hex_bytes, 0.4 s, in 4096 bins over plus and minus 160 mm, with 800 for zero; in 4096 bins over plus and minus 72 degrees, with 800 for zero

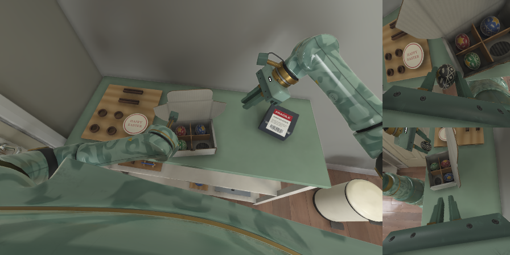R 181 435 343, -52 85 -3, -7 -1 100, 12. L -107 557 266, -14 88 46, 76 39 -51, 42. Base. Head 15 60. Camera 664, 0 87 50, 100 0 0

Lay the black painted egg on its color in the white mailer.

800800800800800800E39AFCBC07C17797EB4C2A32800800800800800
